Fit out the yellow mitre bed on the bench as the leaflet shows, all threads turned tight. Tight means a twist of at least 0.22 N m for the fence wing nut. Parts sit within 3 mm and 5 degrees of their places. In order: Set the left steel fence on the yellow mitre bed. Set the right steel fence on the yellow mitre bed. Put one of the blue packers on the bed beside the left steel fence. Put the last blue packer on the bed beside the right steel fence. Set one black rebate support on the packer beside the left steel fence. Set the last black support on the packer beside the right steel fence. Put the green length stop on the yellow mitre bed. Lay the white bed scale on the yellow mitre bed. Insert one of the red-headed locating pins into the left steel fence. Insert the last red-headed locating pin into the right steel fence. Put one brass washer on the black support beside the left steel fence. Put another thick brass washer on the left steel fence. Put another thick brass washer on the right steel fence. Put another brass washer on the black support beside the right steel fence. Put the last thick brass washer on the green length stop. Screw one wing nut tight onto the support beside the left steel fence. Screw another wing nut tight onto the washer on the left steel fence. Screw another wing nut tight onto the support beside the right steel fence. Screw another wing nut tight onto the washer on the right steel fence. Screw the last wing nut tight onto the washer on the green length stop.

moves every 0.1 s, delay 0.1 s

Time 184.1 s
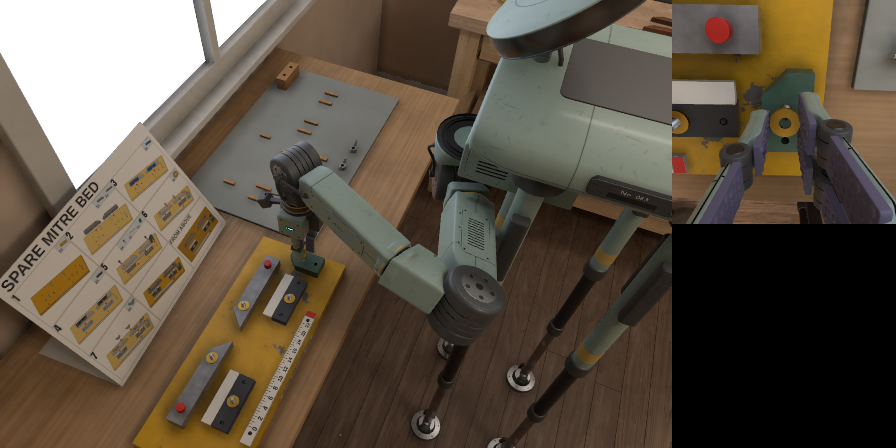C552 R484729419500600500539500592019e549680358

R500507500
R500506499
hold
hold
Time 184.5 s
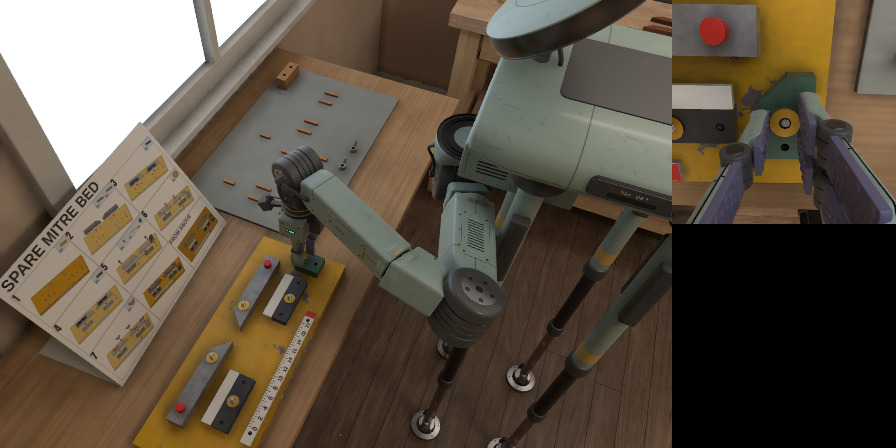C552 R484732419499600500539500592019e550682358

hold
R500505500
R500510500
R500508501
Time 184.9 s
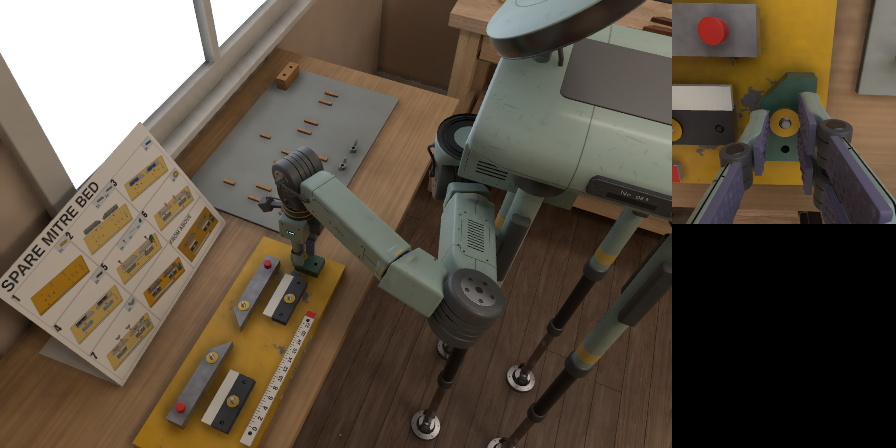C552 R484733419499600500539500592019e550682358

hold
hold
hold
R500501500500500500513
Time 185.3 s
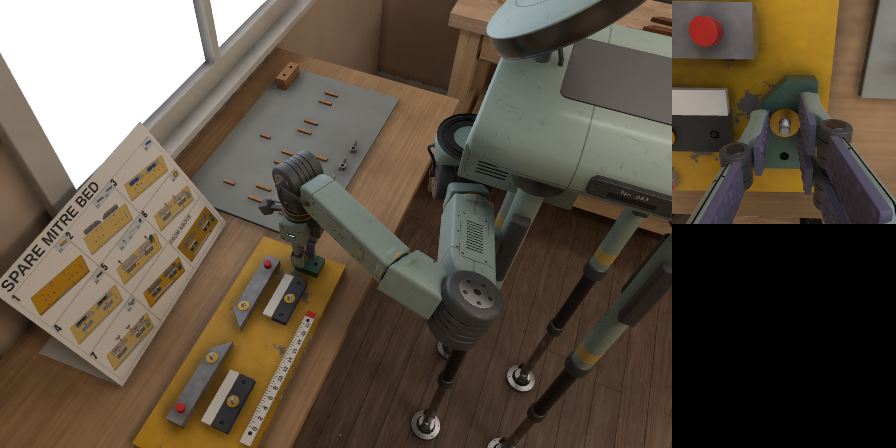C552 R484735420499600500539500592019e550683358

hold
hold
R500501500
hold
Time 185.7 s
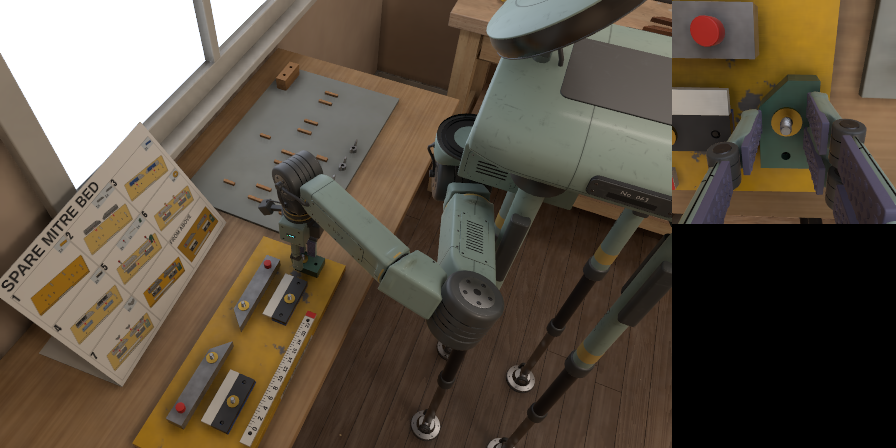C552 R484735419499600500539500592032e550683358

hold
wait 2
R500490503
R500480506500498500500
R500479514500486500500
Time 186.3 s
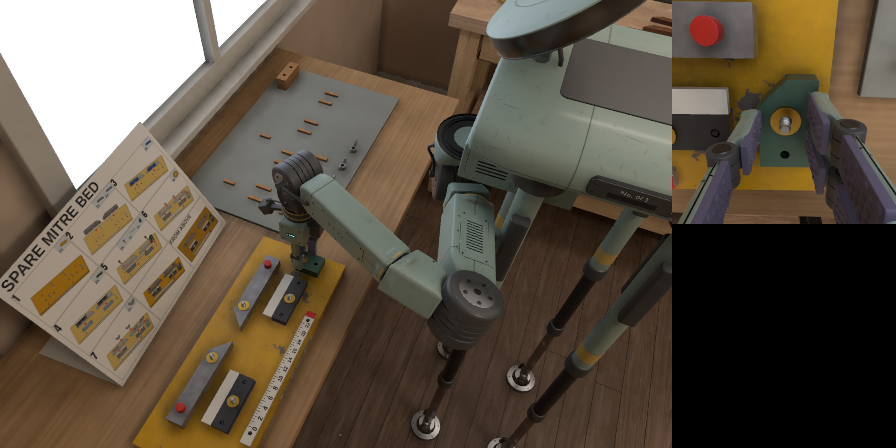C552 R484733420499600500539500592032e549682358

R501484522500472500500
R500489524500463500500
R500495521501458500500
R501498521501455500500e487489507
